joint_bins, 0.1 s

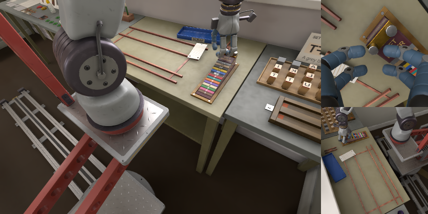R joints 18 27 122 0 30 120, 735 -141 841, 1 0 -100, -75 -66 -1, 26, tips 18 -21 131, 18 21 131, -18 21 131, -18 -20 131. Torso joints 354. Base. Camera 174 -321 1225, 43 44 -78, 60 -79 -11

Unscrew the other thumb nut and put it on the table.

130 127 128 129 130 104 52 128 128 128 128 128 128 128 128 128 128 128 128 128 128 128 128
